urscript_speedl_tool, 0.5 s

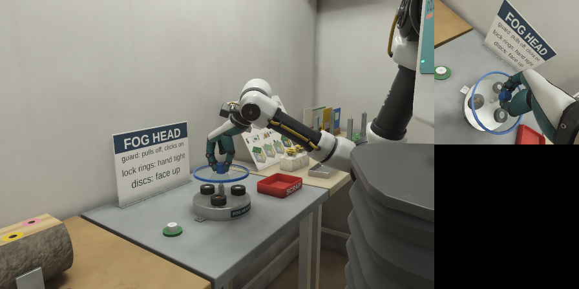R 4 248 854, 0 100 0, -78 0 63, 16, tips 15 32 123, 25 62 125, 6 64 125, -10 42 56, -22 42 51. Camera 1234, -1 21 98, 100 3 0

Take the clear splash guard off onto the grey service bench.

speedl(in_tool([-0.048, 0.042, -0.002, 0.00, 0.00, 0.13]), a=5)
rq_move(252)
set_thumb([-0.001, -0.012, 0.011])
set_index([0.000, 0.006, 0.004])
set_middle([0.000, 0.007, 0.005])
set_ring([0.000, 0.002, -0.002])
set_little([0.000, 0.000, 0.000])
